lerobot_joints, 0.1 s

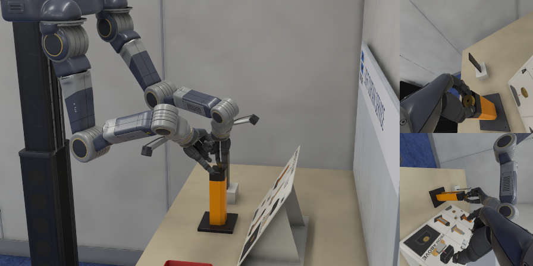R joints 15 15 7 93 51 -98 -128, 490 -191 313, 63 16 -76, -24 97 0, 59, tips 15 -4 124, 16 97 126, 6 43 74, -10 40 66, -21 39 59. L joints -25 45 -14 42 -13 -116 141, 485 69 226, 0 0 -100, 36 -93 0, 22, tips 16 -26 125, 24 -63 126, 6 -64 125, -10 -43 56, -22 -41 51. Torso joints 803. Base. Camera 773 -1722 871, -19 94 -29, 98 19 -1
{"right_j1.pos": 14.8, "right_j2.pos": 15.3, "right_j3.pos": 7.4, "right_j4.pos": 93.2, "right_j5.pos": 51.2, "right_j6.pos": -97.8, "right_j7.pos": -127.6, "right_grip.pos": 61, "right_thumb_x.pos": 15.0, "right_thumb_y.pos": -3.9, "right_thumb_z.pos": 124.2, "right_index_x.pos": 15.5, "right_index_y.pos": 96.9, "right_index_z.pos": 125.8, "right_middle_x.pos": 6.1, "right_middle_y.pos": 43.4, "right_middle_z.pos": 74.0, "right_ring_x.pos": -10.0, "right_ring_y.pos": 40.3, "right_ring_z.pos": 65.9, "right_little_x.pos": -21.4, "right_little_y.pos": 39.0, "right_little_z.pos": 59.4, "left_j1.pos": -25.0, "left_j2.pos": 45.0, "left_j3.pos": -14.0, "left_j4.pos": 41.6, "left_j5.pos": -12.6, "left_j6.pos": -115.6, "left_j7.pos": 141.0, "left_grip.pos": 23, "left_thumb_x.pos": 16.5, "left_thumb_y.pos": -26.5, "left_thumb_z.pos": 124.6, "left_index_x.pos": 24.1, "left_index_y.pos": -63.1, "left_index_z.pos": 125.8, "left_middle_x.pos": 6.3, "left_middle_y.pos": -63.9, "left_middle_z.pos": 125.0, "left_ring_x.pos": -10.2, "left_ring_y.pos": -42.8, "left_ring_z.pos": 55.7, "left_little_x.pos": -21.7, "left_little_y.pos": -41.3, "left_little_z.pos": 50.9, "t1.pos": 802.7, "forward.pos": 0.0, "left.pos": 0.0, "turn_left.pos": 0.0}

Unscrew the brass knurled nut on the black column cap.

{"right_j1.pos": 14.9, "right_j2.pos": 15.3, "right_j3.pos": 7.4, "right_j4.pos": 93.1, "right_j5.pos": 51.2, "right_j6.pos": -97.8, "right_j7.pos": -127.7, "right_grip.pos": 61, "right_thumb_x.pos": 15.2, "right_thumb_y.pos": -3.7, "right_thumb_z.pos": 124.9, "right_index_x.pos": 15.6, "right_index_y.pos": 97.1, "right_index_z.pos": 125.8, "right_middle_x.pos": 6.0, "right_middle_y.pos": 43.4, "right_middle_z.pos": 74.1, "right_ring_x.pos": -10.1, "right_ring_y.pos": 40.5, "right_ring_z.pos": 66.0, "right_little_x.pos": -21.4, "right_little_y.pos": 38.9, "right_little_z.pos": 59.7, "left_j1.pos": -25.6, "left_j2.pos": 45.2, "left_j3.pos": -13.0, "left_j4.pos": 41.0, "left_j5.pos": -13.4, "left_j6.pos": -115.6, "left_j7.pos": 141.3, "left_grip.pos": 7, "left_thumb_x.pos": 17.7, "left_thumb_y.pos": -43.5, "left_thumb_z.pos": 119.6, "left_index_x.pos": 21.8, "left_index_y.pos": -50.9, "left_index_z.pos": 121.9, "left_middle_x.pos": 5.5, "left_middle_y.pos": -56.2, "left_middle_z.pos": 121.4, "left_ring_x.pos": -10.6, "left_ring_y.pos": -42.4, "left_ring_z.pos": 56.0, "left_little_x.pos": -21.0, "left_little_y.pos": -40.4, "left_little_z.pos": 51.7, "t1.pos": 802.9, "forward.pos": 0.1, "left.pos": 0.0, "turn_left.pos": 0.0}
